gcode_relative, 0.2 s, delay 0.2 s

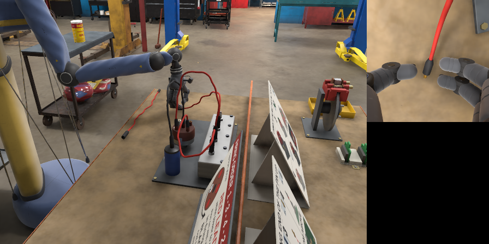R 718 -522 29, 7 -10 -99, -82 -58 0, 32, tips 0 -28 159, 15 26 160, -15 26 160. Base. Camera 172 -1796 686, 35 80 -48, 91 -41 -1

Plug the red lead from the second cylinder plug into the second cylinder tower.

G91 G1 X0.4 Y-0.8 Z-6.9 A0.0 B0.0 C0.0 S31.7
